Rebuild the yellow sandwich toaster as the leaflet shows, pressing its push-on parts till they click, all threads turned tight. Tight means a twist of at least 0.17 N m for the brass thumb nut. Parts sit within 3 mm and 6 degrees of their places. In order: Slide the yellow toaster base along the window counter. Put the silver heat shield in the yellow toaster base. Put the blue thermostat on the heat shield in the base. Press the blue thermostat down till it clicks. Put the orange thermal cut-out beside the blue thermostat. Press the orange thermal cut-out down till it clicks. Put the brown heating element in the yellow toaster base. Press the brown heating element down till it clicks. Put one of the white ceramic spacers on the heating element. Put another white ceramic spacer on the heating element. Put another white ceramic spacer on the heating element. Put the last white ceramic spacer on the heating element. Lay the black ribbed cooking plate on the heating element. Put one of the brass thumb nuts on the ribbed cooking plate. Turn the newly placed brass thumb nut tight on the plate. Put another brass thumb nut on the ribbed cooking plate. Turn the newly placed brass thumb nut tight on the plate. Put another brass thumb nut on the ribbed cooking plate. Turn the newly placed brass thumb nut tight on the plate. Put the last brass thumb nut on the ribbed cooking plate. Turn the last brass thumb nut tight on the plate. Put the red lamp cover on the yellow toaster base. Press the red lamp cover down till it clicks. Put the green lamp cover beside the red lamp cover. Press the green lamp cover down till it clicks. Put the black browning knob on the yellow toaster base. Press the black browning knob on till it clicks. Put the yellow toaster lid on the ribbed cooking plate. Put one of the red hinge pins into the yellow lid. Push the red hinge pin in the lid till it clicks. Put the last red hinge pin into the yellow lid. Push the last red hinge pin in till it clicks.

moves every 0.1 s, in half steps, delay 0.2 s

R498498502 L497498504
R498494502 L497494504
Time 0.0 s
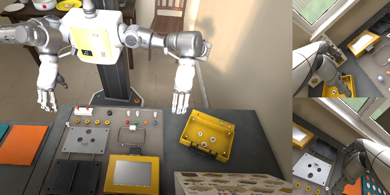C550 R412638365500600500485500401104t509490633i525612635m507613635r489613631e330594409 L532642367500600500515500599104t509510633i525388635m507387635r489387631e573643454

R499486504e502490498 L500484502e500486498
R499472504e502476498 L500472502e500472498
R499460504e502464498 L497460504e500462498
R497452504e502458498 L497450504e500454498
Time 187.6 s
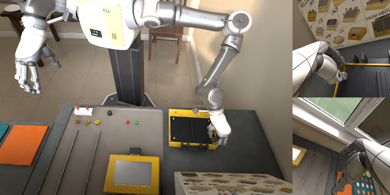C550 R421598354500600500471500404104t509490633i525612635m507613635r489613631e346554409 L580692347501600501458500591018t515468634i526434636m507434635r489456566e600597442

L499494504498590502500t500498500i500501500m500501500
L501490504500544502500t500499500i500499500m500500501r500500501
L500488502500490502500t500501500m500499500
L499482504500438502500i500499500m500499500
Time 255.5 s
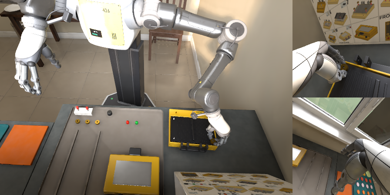C550 R421598354500600500471500404104t509490633i525612635m507613635r489613631e346553409 L580693347500600500432500573011t516463633i526431635m506441633r489454560e599610442

L498496502500516500500t503465483m500507496
L498496502500506500500t503466484i497525490m500506497e501492496
Lt503466484e501492496
Lt503466484
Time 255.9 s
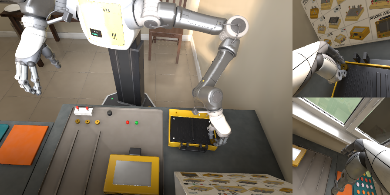C550 R421599354500600500471500404104t509490633i525612635m507613635r489613631e346553409 L581693347500600500443500582010t517462633i525430636m506442633r489454560e600607444

Lt503466484m500504498
Lt503466484i494526489m500502499
Lt502474489i495520493
Lt500491497i499507498m500501500
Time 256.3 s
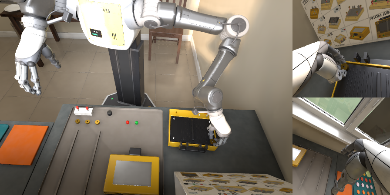C550 R421598354500600500471500404104t509490633i525612635m507613635r489613631e346553409 L580693347500600500443500582008t517461633i527430636m506444632r489454560e600606444

L499498504t500501500i502501500m500500499
Li502500500m500499500
Lt500501500i501500500
Li501500500m500499500
Lt500503499i500498499m500496500
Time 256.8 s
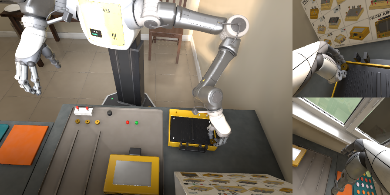C550 R421598354500600500471500404104t509490633i525612635m507613635r489613631e346553409 L580692347500600500443500583011t516463633i527428636m506443632r489454560e600606444

Lt499507500i500494499m500488501r500501503
Lt499507500i499493499m501483502r500501506
Lt499505501i498494500m501485503r500501506
Li498499500m501494502r500501506
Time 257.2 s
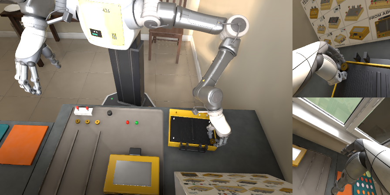C550 R421599354500600500471500404104t509490633i525612635m507613635r489613631e346554409 L580693347500600500444500583022t516468633i527425635m506435632r489454562e600606444

Li499502501m500500502r500501505
Lm500502500r500501504
Li500502500m500501500
hold
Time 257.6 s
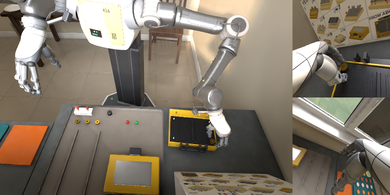C550 R421598354500600500471500404104t509490633i525612635m507613635r489613631e346553409 L580692347500600500444500583031t515472634i526423636m507427635r489456571e600606444

Li500502499
Li500501500
L498494498500482500500
L493486491500452500500
L491488491500430500500
L495498495500422498500i500501500
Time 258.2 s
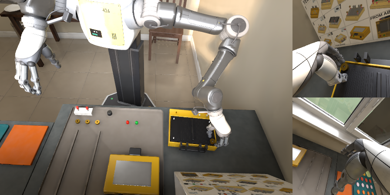C550 R421598354500600500471500404104t509490633i525612635m507613635r489613631e346554409 L580692347500600500440500580030t515472634i526424635m507427635r489456571e600607443

L496506499500438498500i500502500r500500501e476564456
L498506502500468498500i500502500
Lt500498500i500503500m500503500
Lt501496500i500505500m500505500
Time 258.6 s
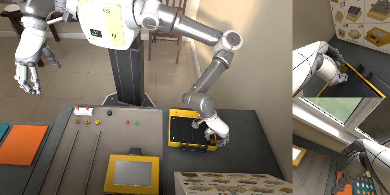C550 R421599354500600500471500404104t509490633i525612635m507613635r489613631e347554409 L579692345500600499409500541030t515472634i526425635m507427635r489456571e595620435

Li500505500
Lt501497500i500505500m500505500
Lt500502500i500505500m500505500
Li500505500m500505500
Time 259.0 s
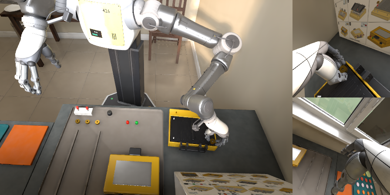C550 R421598354500600500471500404104t509490633i525612635m507613635r489613631e347554409 L580692346500600500407500537022t515469634i526431635m507431635r489456572e595622434

Li500506500m500499500
L497498504t501493499i499504499m500504499r500500499
Lt502478494i498510496m499510495r500500497
Lt504467487i497515493m499516492
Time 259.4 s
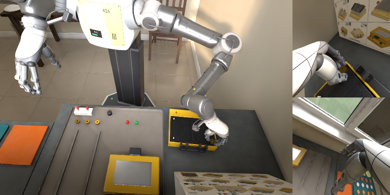C550 R421599354500600500471500404104t509490633i525612635m507613635r489613631e347554409 L580692345500600500407501537020t515471634i526435636m507434636r489456572e595621434

L497498504500506500500t503468487i497516493m499516492r500500497
L500496502500518500500t502476491i497513495m499512494r500500497
L500496502500526500500t502477492r500500497
L500496502500528500500t502474490i498514494m499513494r500500497
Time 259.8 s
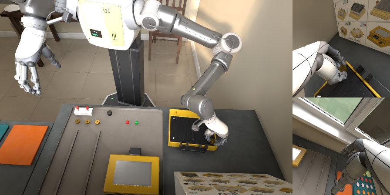C550 R421599354500600500471500404104t509490633i525612635m507613635r489613631e346554409 L579693346501600500408501539014t516466633i526435635m507435635r489456569e595621434

L499496504500528500500t502471488i498517493m500514493r500499497
L499496504500528500500t503467486i497518493m500516493r500499497
L500496502498524500500t503466484i496518492m500516492r500499497
Lt503466485i496519492r500499497
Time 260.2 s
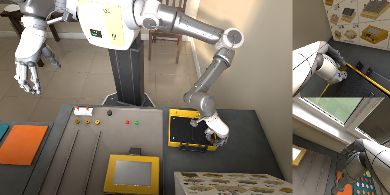C550 R421599354500600500471500404104t509490633i525612635m507613635r489613631e346554409 L579693346500600500417500556014t516466633i526436635m505436634r489456565e597616437

Lt503466485
Lt502467485r500499499
Lt502466485r500499499
Lt501482494i498510496m501508496
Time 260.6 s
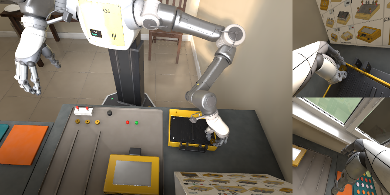C550 R421599354500600500471500404104t509490633i525612635m507613635r489613631e346554409 L579693346500600500423501564013t516466633i525435635m504437634r489454561e598614439

Lt500500501i499500500m500501500r500501500
Lt500501500i500499500m500499500r500501501
hold
Lt500499499i500499500m500499500
Lt500500499m500499500
Lt500503499i500495500m500494500
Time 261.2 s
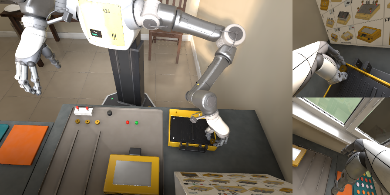C550 R421598354500600500471500404104t509490633i525612635m507613635r489613631e347554409 L580693346500600500423501564019t515469634i525433635m504435635r489454561e598614439

Lt499504500i500493500m501491500r500501505
Lm502493501r500501506
Lt500501501i500498500m502497500r500501506
Lm502500500r500501505
Lr500501504
